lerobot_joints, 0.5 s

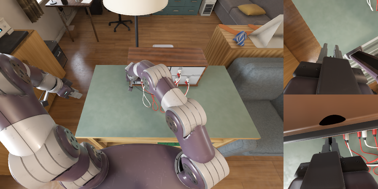R joints -27 55 19 57 -24 29 46, 630 53 84, 41 0 -91, 0 -100 0, 10. L joints 37 1 34 100 33 44 -102, 416 341 236, 29 -25 -92, -65 -76 0, 24. Torso joints 722. Base. Head 0 55. Camera 39 3 790, 56 0 -83, 0 -100 0
{"right_j1.pos": -27.5, "right_j2.pos": 55.2, "right_j3.pos": 19.1, "right_j4.pos": 56.6, "right_j5.pos": -23.6, "right_j6.pos": 28.7, "right_j7.pos": 46.2, "right_grip.pos": 11, "left_j1.pos": 37.2, "left_j2.pos": 1.3, "left_j3.pos": 34.0, "left_j4.pos": 99.8, "left_j5.pos": 33.1, "left_j6.pos": 44.0, "left_j7.pos": -102.0, "left_grip.pos": 25, "t1.pos": 722.5, "forward.pos": 0.0, "left.pos": 0.0, "turn_left.pos": 0.0, "pan.pos": -0.1, "tilt.pos": 55.0}

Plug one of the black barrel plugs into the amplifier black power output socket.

{"right_j1.pos": -27.6, "right_j2.pos": 53.5, "right_j3.pos": 20.5, "right_j4.pos": 57.9, "right_j5.pos": -25.6, "right_j6.pos": 27.5, "right_j7.pos": 48.7, "right_grip.pos": 1, "left_j1.pos": 37.2, "left_j2.pos": 1.1, "left_j3.pos": 34.1, "left_j4.pos": 100.0, "left_j5.pos": 33.2, "left_j6.pos": 44.0, "left_j7.pos": -102.1, "left_grip.pos": 25, "t1.pos": 722.5, "forward.pos": 0.0, "left.pos": 0.0, "turn_left.pos": 0.0, "pan.pos": 0.0, "tilt.pos": 55.1}
